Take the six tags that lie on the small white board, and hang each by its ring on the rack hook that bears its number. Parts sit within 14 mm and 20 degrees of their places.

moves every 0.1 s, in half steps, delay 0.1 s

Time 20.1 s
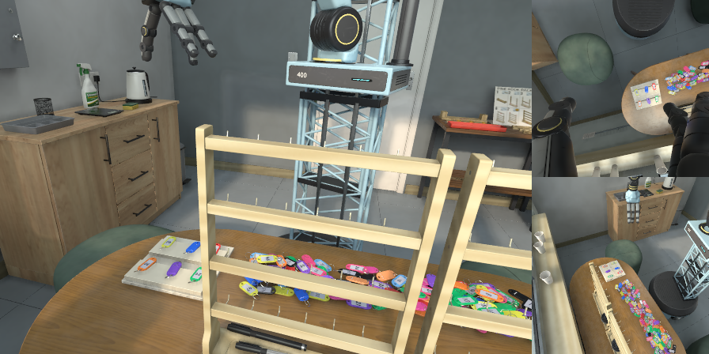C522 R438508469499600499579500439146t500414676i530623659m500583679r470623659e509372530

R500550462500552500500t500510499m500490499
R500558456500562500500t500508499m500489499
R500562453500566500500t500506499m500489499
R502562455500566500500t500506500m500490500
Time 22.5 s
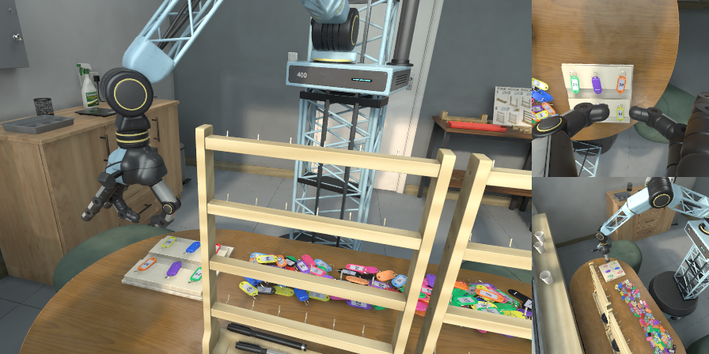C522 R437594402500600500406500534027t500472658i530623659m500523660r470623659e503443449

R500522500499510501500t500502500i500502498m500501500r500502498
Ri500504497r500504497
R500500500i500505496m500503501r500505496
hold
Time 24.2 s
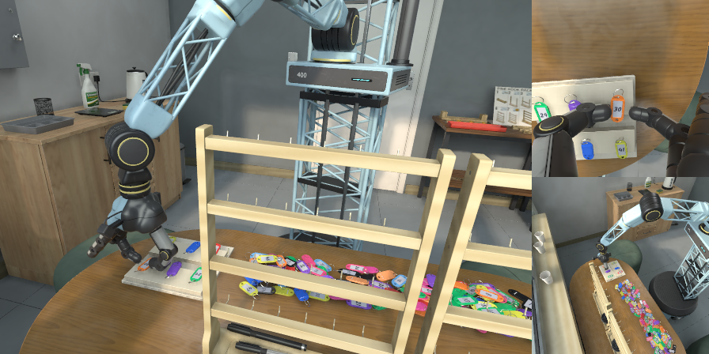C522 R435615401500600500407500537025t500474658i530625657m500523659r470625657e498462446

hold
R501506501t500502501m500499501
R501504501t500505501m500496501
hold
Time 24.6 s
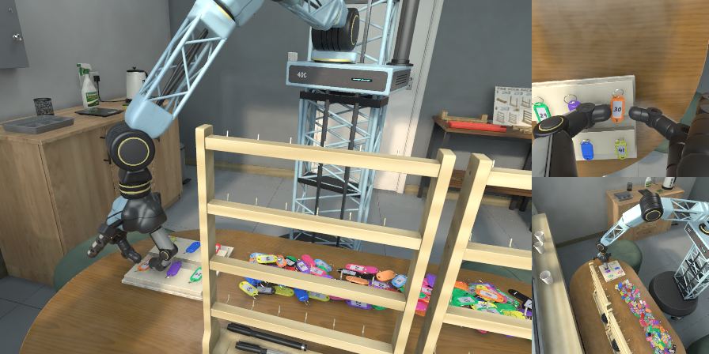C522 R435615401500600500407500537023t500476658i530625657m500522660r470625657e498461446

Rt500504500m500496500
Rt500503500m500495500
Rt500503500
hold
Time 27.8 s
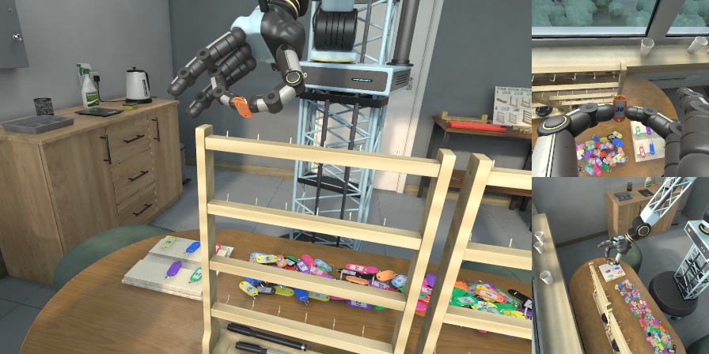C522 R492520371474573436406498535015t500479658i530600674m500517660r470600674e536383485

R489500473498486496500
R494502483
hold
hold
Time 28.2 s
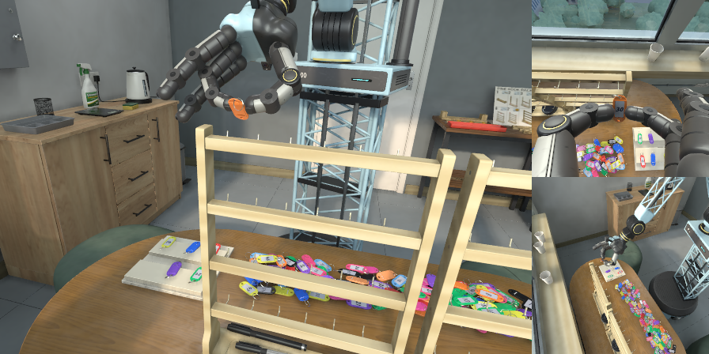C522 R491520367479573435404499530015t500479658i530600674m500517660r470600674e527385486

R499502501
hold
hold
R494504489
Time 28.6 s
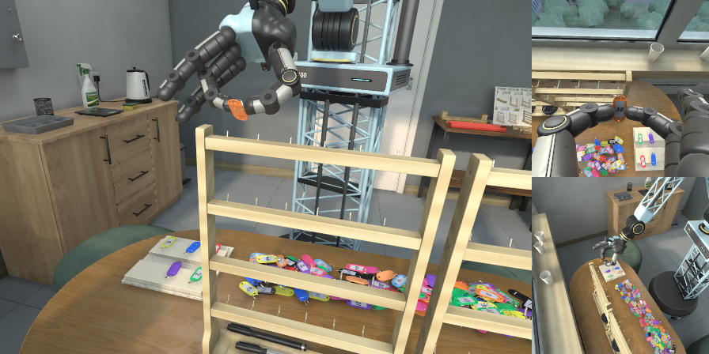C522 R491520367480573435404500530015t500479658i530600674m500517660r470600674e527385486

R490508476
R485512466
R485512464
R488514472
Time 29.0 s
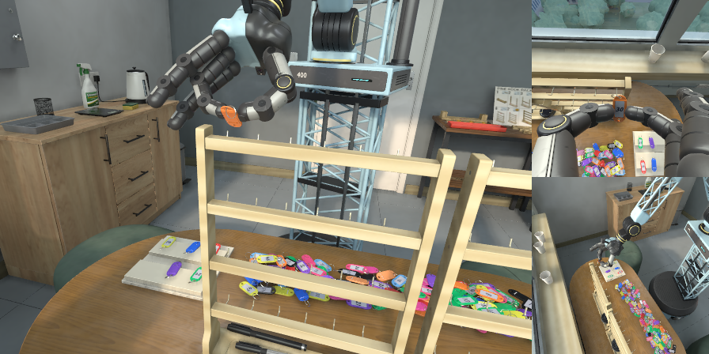C522 R488522360480573435404500529015t500479658i530600674m500517660r470600674e525389481

R493516485
R499516499
R503514508
R505514513
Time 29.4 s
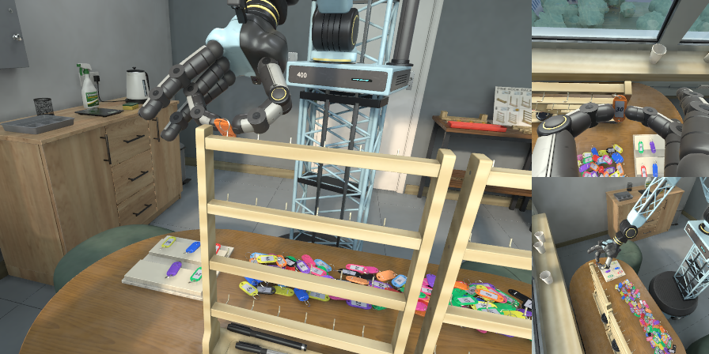C522 R487526359480573435404500530015t500479658i530600674m500517660r470600674e524391479

R505514513497502500500
R504514507492504503500e512504490
R507516504483508506500e524508481
R508520500475512509500e528516468
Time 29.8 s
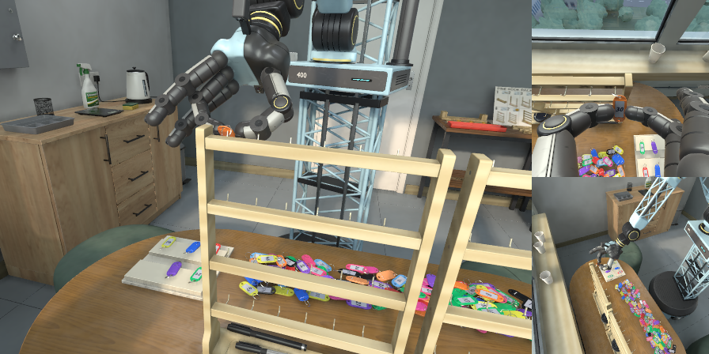C522 R488529361476568431405500533015t500479658i530600674m500517660r470600674e525392477

R506522497469516512500e530528457
R501522493468518516500e537538447
R501520490469522518500e545546441
R503518489469524518500e548554435
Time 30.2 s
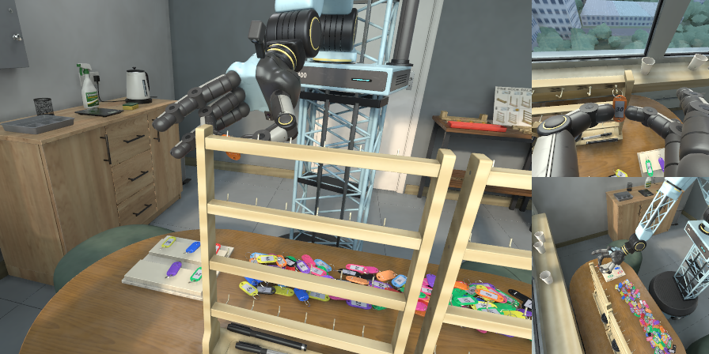C522 R489533359461549422410499544015t500479658i530600674m500517660r470600674e532399467

R500518489469524518500e545562432
R498520487471524519500
R498518487471524519500
R501514490476518516500
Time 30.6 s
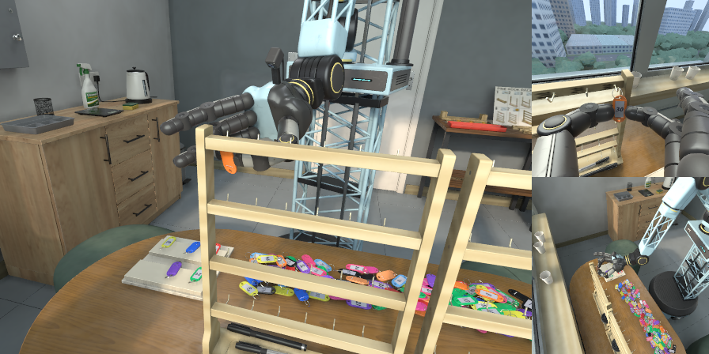C522 R488536356444526422419500558015t500479658i530600674m500517660r470600674e541412454

R501510493483514512500
hold
hold
hold
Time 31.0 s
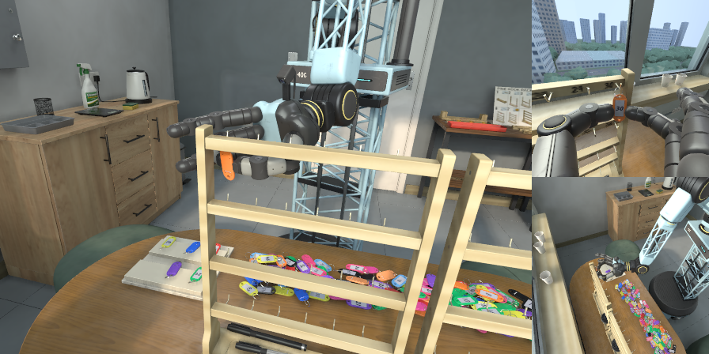C522 R489537355438518424423500563015t500479658i530600674m500517660r470600674e543418450

hold
R500502500499500501500
hold
hold
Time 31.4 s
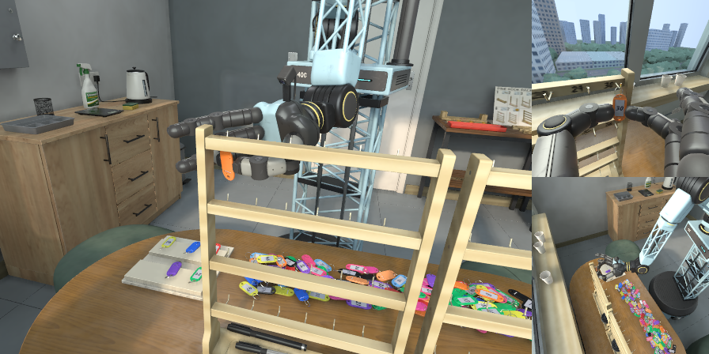C522 R489537355438517424423500563015t500479658i530600674m500517660r470600674e543419449

hold
hold
hold
Rm500496498
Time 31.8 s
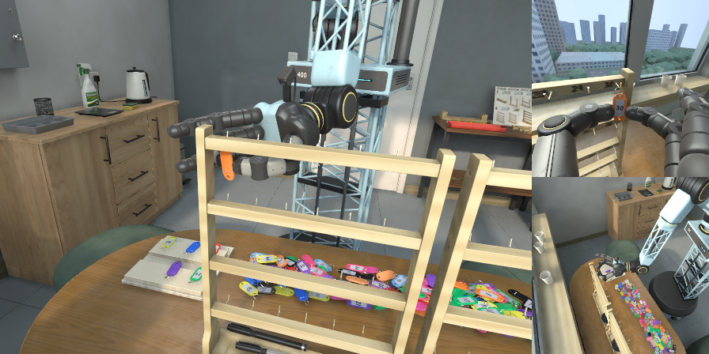C522 R489537355438517424423500563015t500479658i530600674m500517660r470600674e543419449

Rt500501499m500498499
Rt500499500m500501500
hold
Rt500499500m500502500
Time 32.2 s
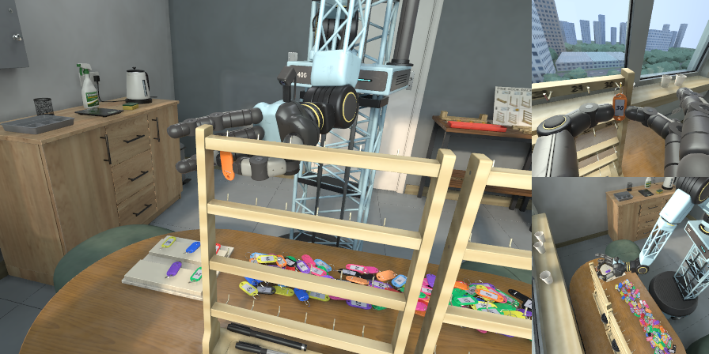C522 R489537355438517424423500563016t500478658i530600674m500517660r470600674e543419449

Rt500497500i500509495m500504500r500509495
Rt500496500i500516490m500506500r500516490
Ri500516490r500516490
Ri500515489r500515489
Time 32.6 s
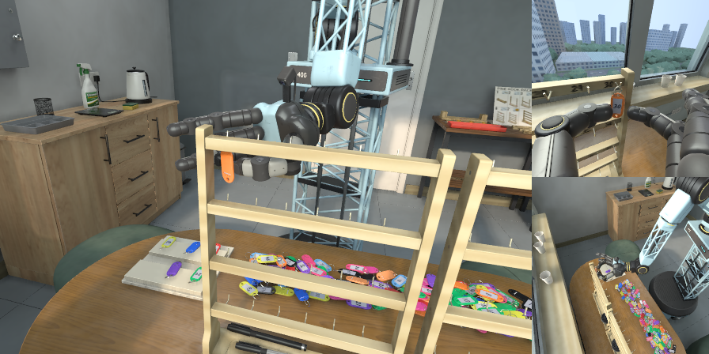C522 R489537355438517424423500563024t500475658i530613666m500522660r470613666e543419449

Ri500510492r500510492
Ri500507494r500507494
Ri500504496r500504496
R500500503
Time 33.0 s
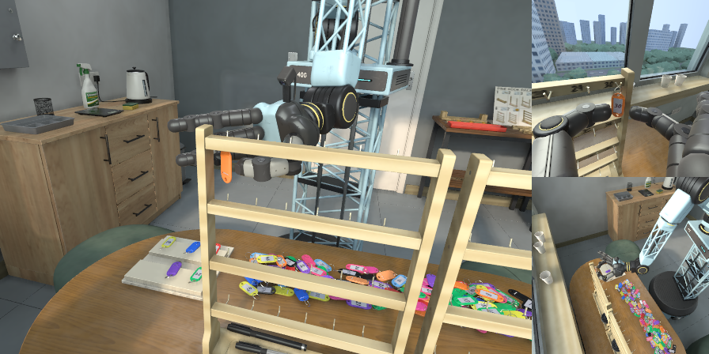C522 R489537355438517424423500563026t500474658i530623658m500524660r470623658e543419449

hold
R500498503i500501499r500501499
hold
hold
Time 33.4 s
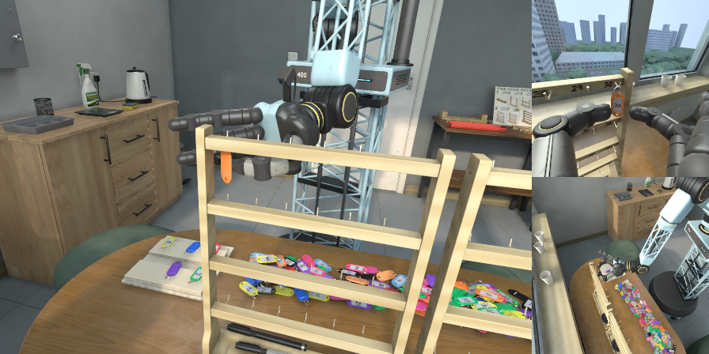C522 R489537356438517424423500563026t500474658i530624657m500524660r470624657e543418449

R503498511504500496500
R506498525508500491500
R508494549515500487500
R504500568524500481500
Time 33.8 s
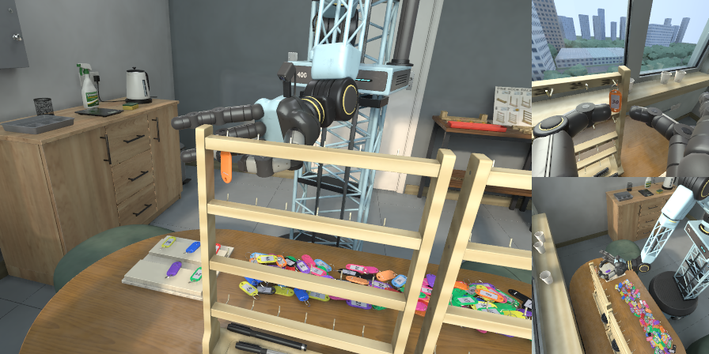C522 R490537361439525425423500563026t500474658i530624657m500524660r470624657e543412453

R489512575531498477500
R471528574536498474500
R454544566539498471500
R446552562537498469500
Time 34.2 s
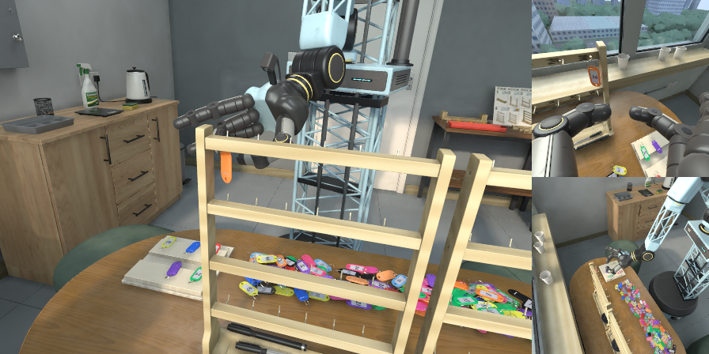C522 R485543377447552434422499562026t500474658i530624657m500524660r470624657e535401464

R441556562539496471500
R438558562539494471500
R438558562539492474500
R436560564538490475500
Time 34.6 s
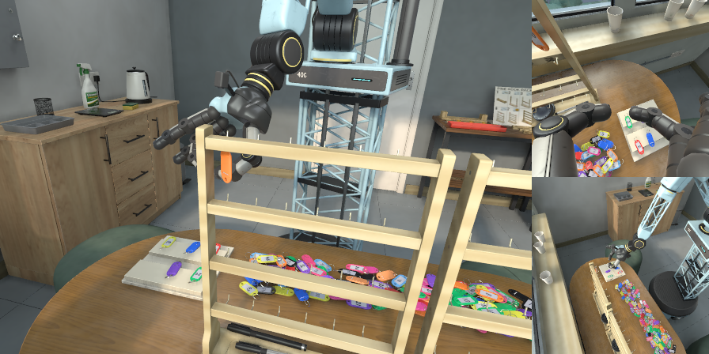C522 R473556390462578450420499559026t500474658i530624657m500524660r470624657e521400470

R438560562535488478500
R436560564533486479500
R439562564532484481500
R439562564531480482500
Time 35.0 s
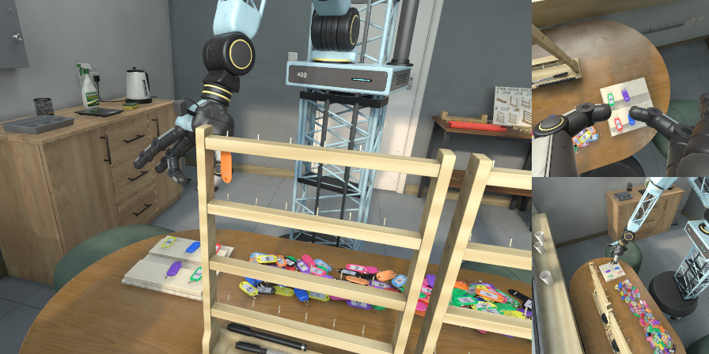C522 R460570404478592468414497550026t500474658i530624657m500524660r470624657e506406472

R438562562531478485500
R438562562529478487500
R445566558527478487500e432562499
R450572552525476488500
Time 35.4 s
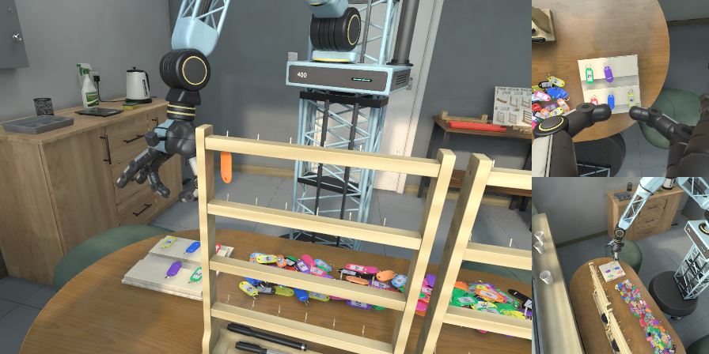C522 R448584418492599486406498535026t500474658i530624657m500524660r470624657e491417472

R464578538521478490500
R479576522517482491500
R490560510513490495500
R494538503507494498500
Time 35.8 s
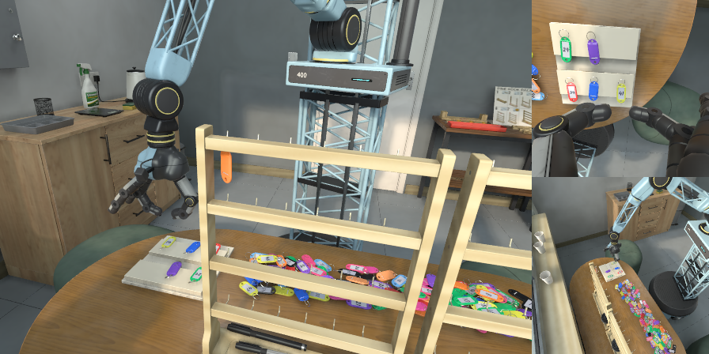C522 R442599424500600499402500522026t500474658i530624657m500524660r470624657e483432468

R501516499
hold
R500500500
hold
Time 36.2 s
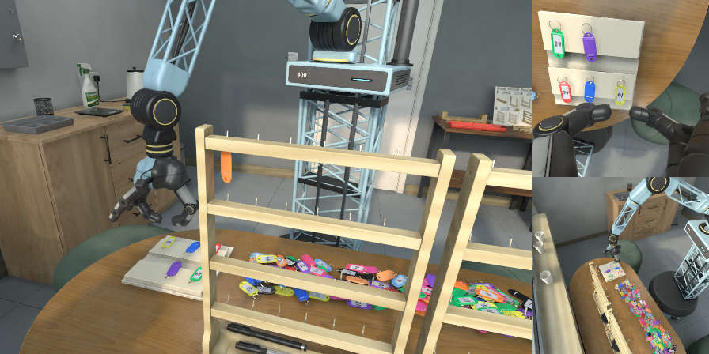C522 R442601424500600500402500521026t500474658i530624657m500524660r470624657e483434467

R500502500
R500510500
R500522500
R500540500
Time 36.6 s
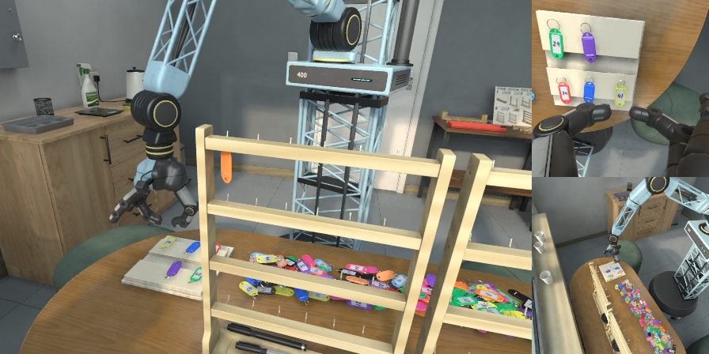C522 R442604424500600500402500521026t500474658i530624657m500524660r470624657e482436466

R499552501
R499550501
R500538503
R500522500
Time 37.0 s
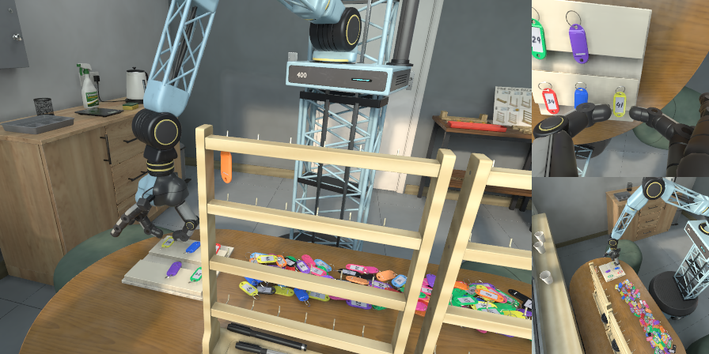C522 R442614424500600500402500521026t500474658i530624657m500524660r470624657e480444464

R500514500
R500506500
hold
R501502501
hold
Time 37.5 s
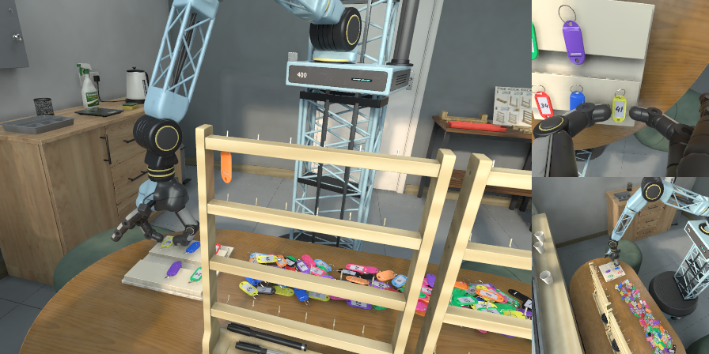C522 R442616424500600500402500521026t500474658i530624657m500524660r470624657e480446464

Rt500502500m500499501
Rt500505500m500496500
hold
Rt500504500m500495500
Rt500503500m500496500
Rm500496501
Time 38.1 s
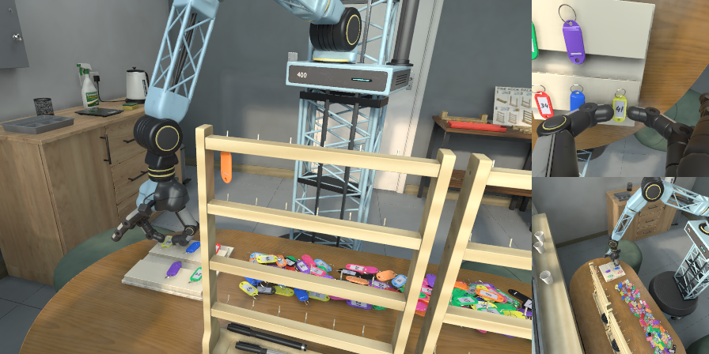C522 R442616424500600500402500521017t500479658i530624657m500519659r470624657e480446464

Rt500503500
Rt500499500i500500501m500499500r500500501
Rt500501499i500498503m500496498r500497503
Rt500501498i500493506r500493506
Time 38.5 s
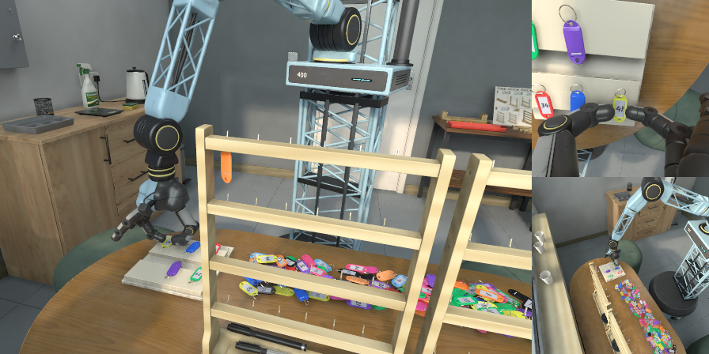C522 R442615424500600500402500521015t500479658i530625656m500518660r470625656e480446464

R500500500t500503499i500493506m500495498r500491508
R500486500t500503499i500492506r500493505
R501468499i500492506r500497502
R506446494500498506500i500492506r500498502
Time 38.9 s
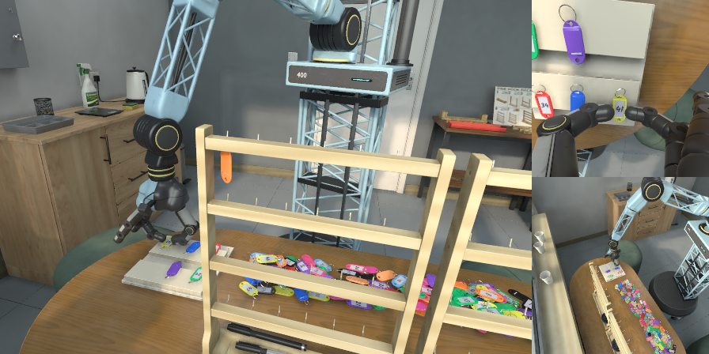C522 R442614424500600500402500521015t500479658i530617664m500517660r470612667e480443464

R515428487499496510500i500492505
R529414472496494518500i500492505
R542410462494492524500e601416478
R555414453488492524500i500493504r500498501e606422482
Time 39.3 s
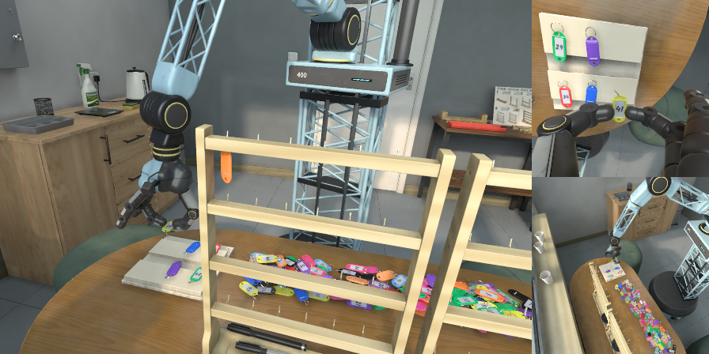C522 R446598420490599497402491518015t500479658i530607670m500517660r470611668e496427462

R564424448484492520500e599430489
R572438445479492513500i500495502r500497502
R579450440472492506500r500496502
R582458440469494501500
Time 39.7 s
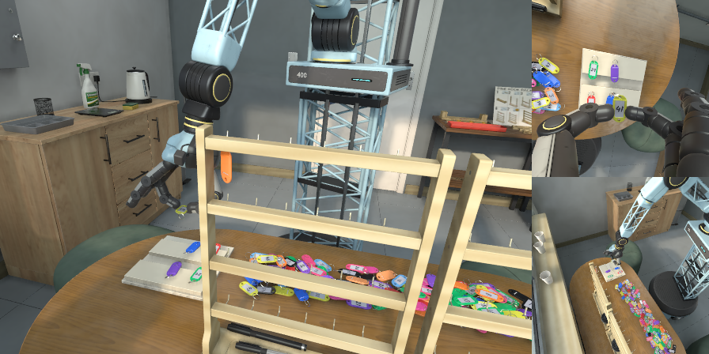C522 R460582408478596482403481514015t500479658i530600673m500517660r470609669e511414462

R582462440467494499500
R586466438467494497500r500496502
R586466438466496495500r500495502
R583466439469500495500
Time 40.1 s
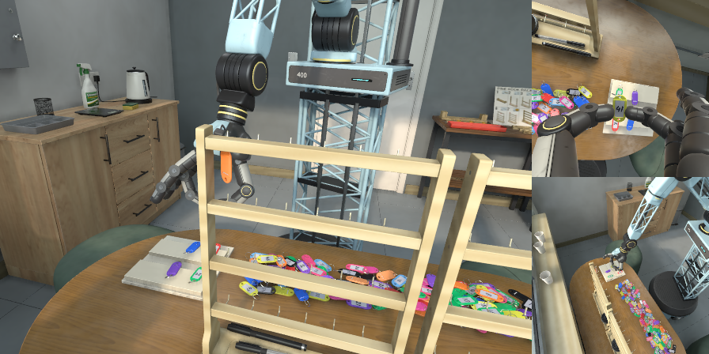C522 R479574394480589459402485514015t500479658i530600673m500517660r470604672e513408466

R585466437470502494500
R586466433473506494500e522494494
R578470433476510491500e536498485
R556480424479514491500e529514475
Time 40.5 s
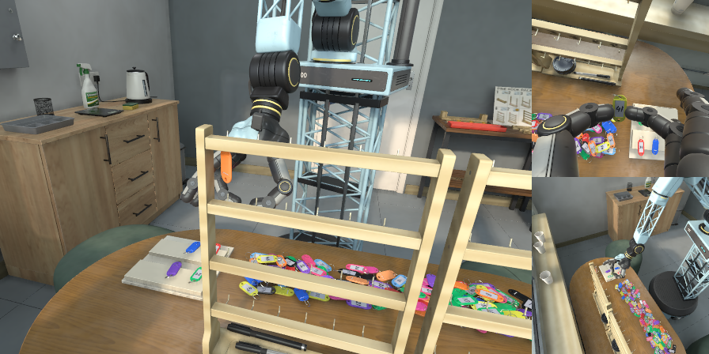C522 R496566380482580443402492520015t500479658i530600673m500517660r470600673e519406465

R531494419481514493500
R507504435487512496500
R498504459491506497500
R495502482496502499500
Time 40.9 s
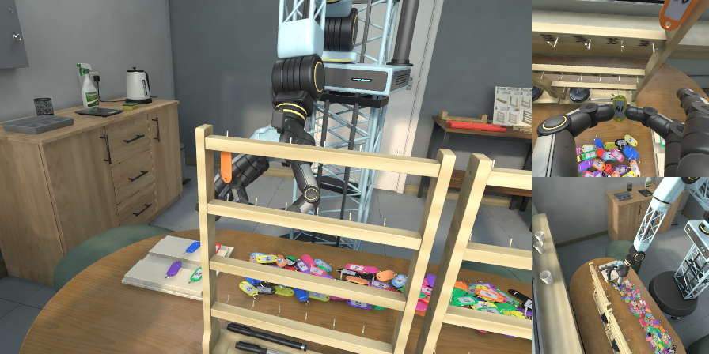C522 R502565365479574436404499529015t500479658i530600673m500517660r470600673e521411460

hold
hold
hold
R494504489
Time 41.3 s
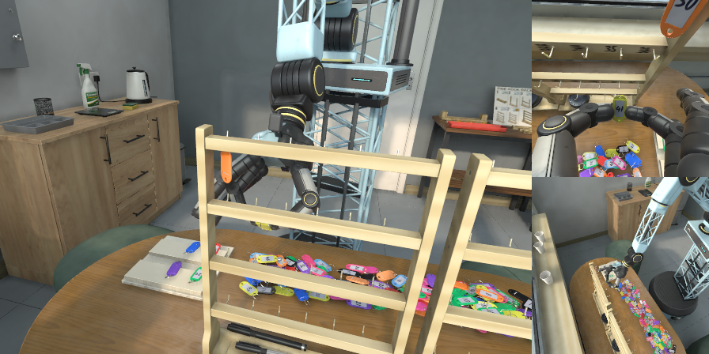C522 R502565364480573435404500530015t500479658i530600673m500517660r470600673e521412459

R488508478
R482514466
R481514462
R484516471
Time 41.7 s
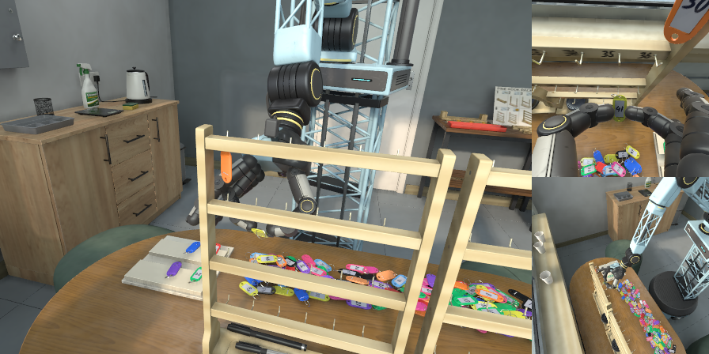C522 R499567358480573435404500530015t500479658i530600673m500517660r470600673e519416457

R491518486499502499500
R497516497
R502516507
R503514511
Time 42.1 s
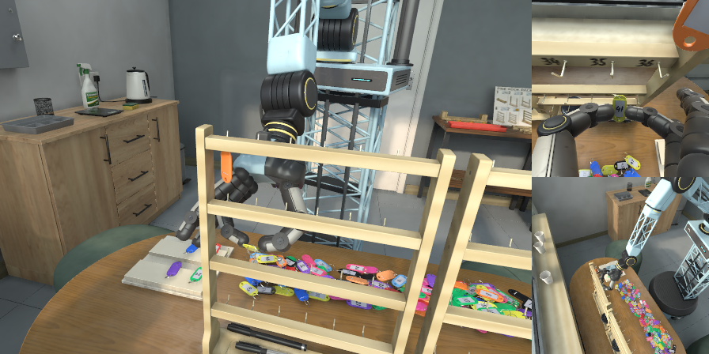C522 R497571355480573435405500530015t500479658i530600673m500517660r470600673e518420455

R505512513499500501500
R504514510492504503500
R506516506483508506500
R506520500475510509500
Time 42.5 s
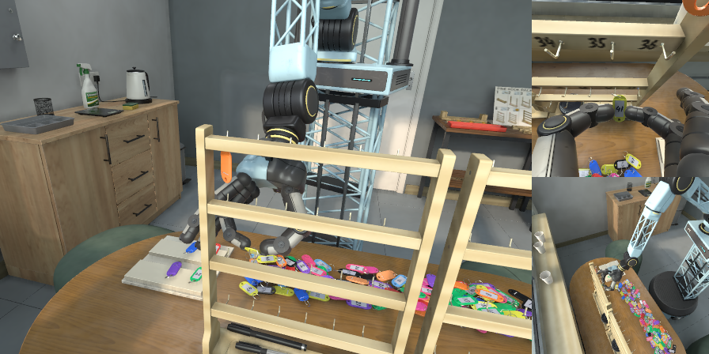C522 R498574357477570432405500532015t500479658i530600673m500517660r470600673e517423453

R507522496469514512500
R504522493466518515500e533564454
R504520490469522518500e547570451
R503518489469524518500e546578452
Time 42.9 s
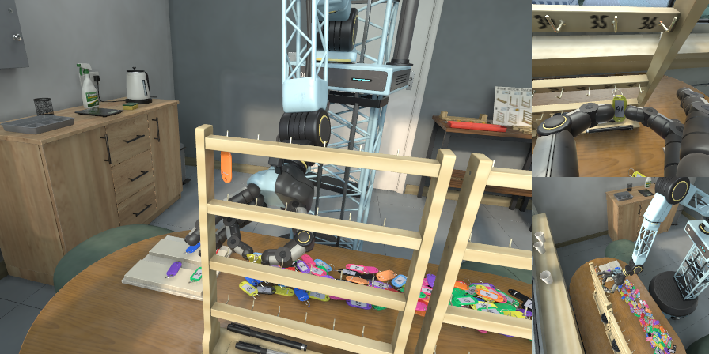C522 R499578356464552423409500542015t500479658i530600673m500517660r470600673e522435445

R498518487468524519500
R498520487469524521500
R501520487471524519500
R501514490476520516500
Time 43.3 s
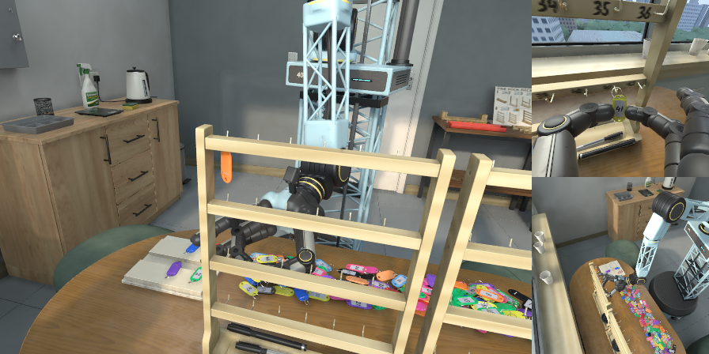C522 R498581353445529422418499557015t500479658i530600673m500517660r470600673e530453436

R500510494483514512500
hold
R500504500496502502500
hold
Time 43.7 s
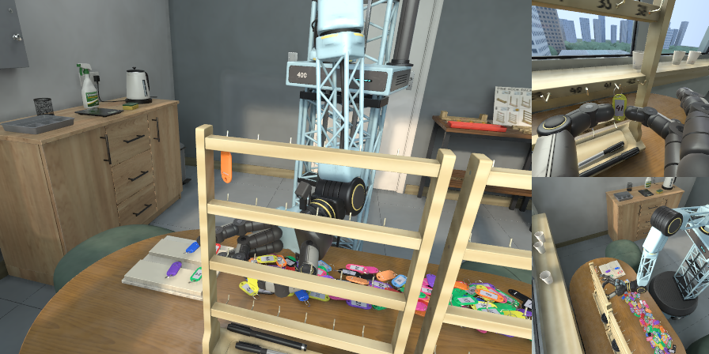C522 R498582352438518424423500563015t500479658i530600673m500517660r470600673e533460434

hold
hold
hold
hold
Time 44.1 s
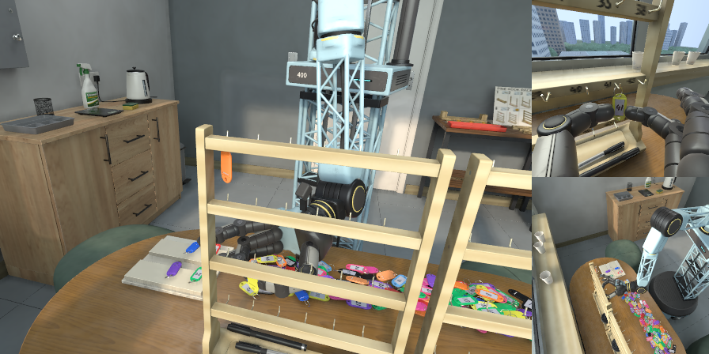C522 R498583352438517424423500563015t500479658i530600673m500517660r470600673e533460434

Rt500504498r500500501
Rt500502499m500498499
Rt500499500m500500501r500499500
Rm500501500r500499500
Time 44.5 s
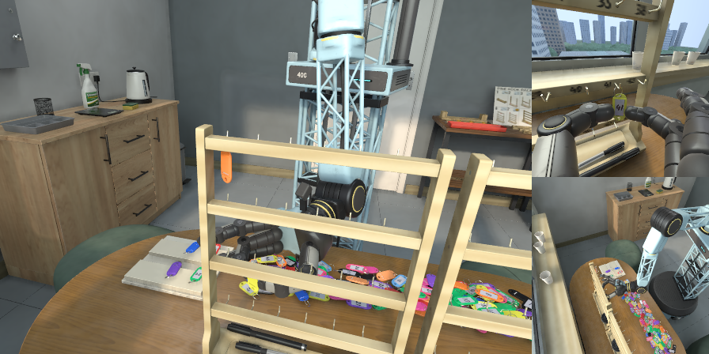C522 R498583352438517424423500563015t500479658i530600673m500517660r470601674e533460434

hold
Rt500497500i500507496m500504500r500508496
Rt500495500i500514492m500506500r500515491
Rt500496500i500515491r500519488
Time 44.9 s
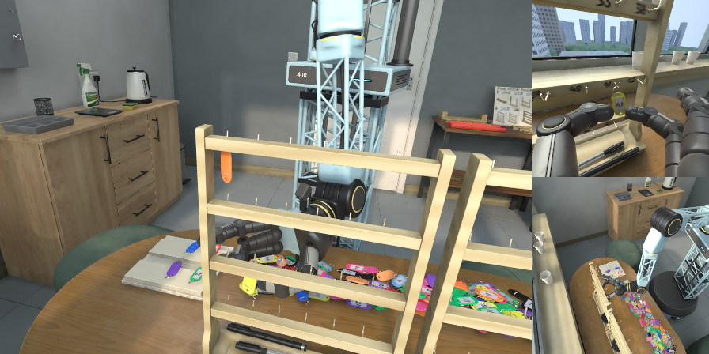C522 R498583352438517424423500563019t500477658i530603672m500519660r470603672e533460434

Rt500498500i500513491r500515489
Ri500511492r500511492
Ri500509493r500506495
Ri500507495r500504497
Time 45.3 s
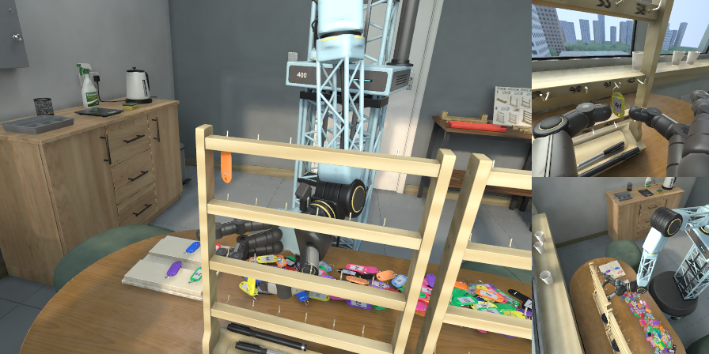C522 R498583352438517424423500563026t500474658i530620661m500523660r470622659e533460434

R500498503
Rr500501499
R500500503
hold
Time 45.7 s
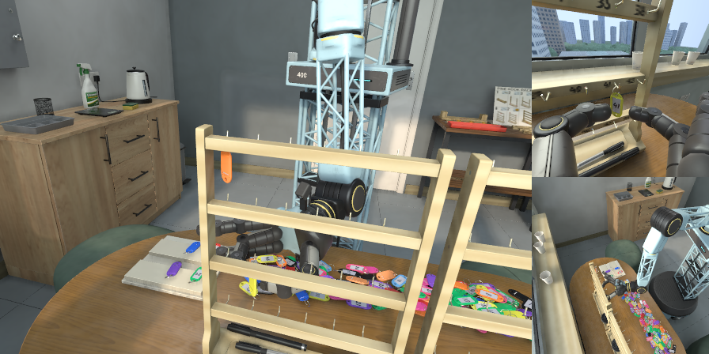C522 R498583352438517424423500563026t500474658i530625657m500523660r470624658e533460434

Rr500503498
hold
R502500504r500502498
R503500511
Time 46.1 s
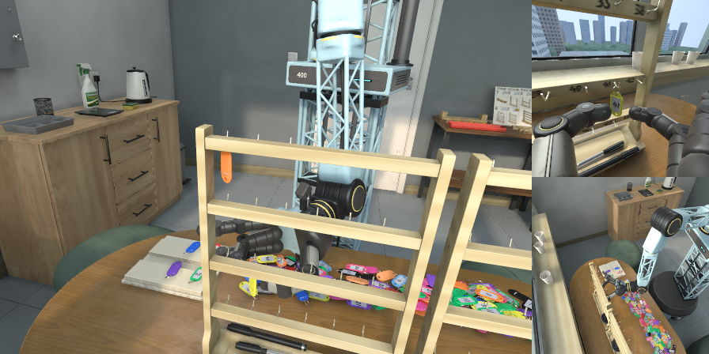C522 R498583353438517424423500563026t500474658i530625657m500523660r470624657e533460434

R502496516501500499500
R495492517506500497500
R483488515508498494500
R475484509512496490500
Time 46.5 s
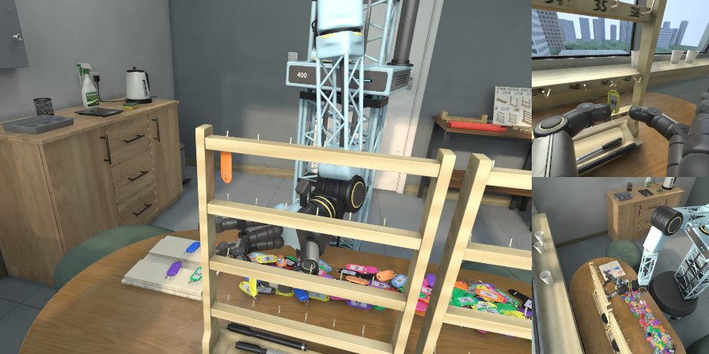C522 R498582356438520424423500563026t500474658i530625657m500523660r470625657e531456435

R473484502512496490500
R479488496511496491500
R488494492
R493496487
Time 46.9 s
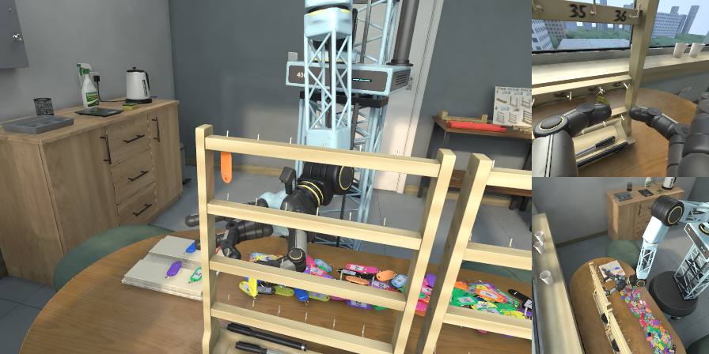C522 R493579356442530424421500561026t500474658i530625657m500523660r470625657e527448439

R500500489501500499500
R505500489
R510498493
R511500497
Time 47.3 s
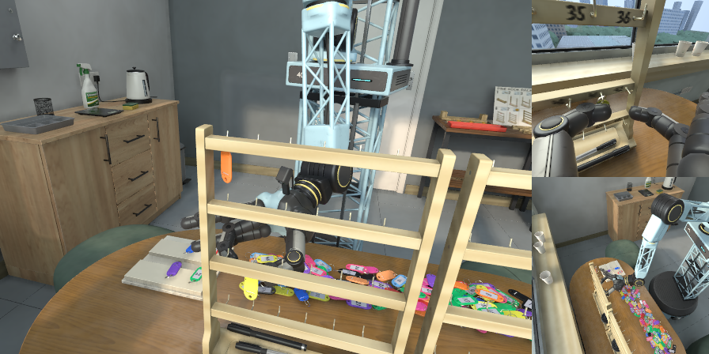C522 R493579353442531425421500561026t500474658i530625657m500523660r470625657e527448438

R510500504
R510500510
R512498517
R518500522
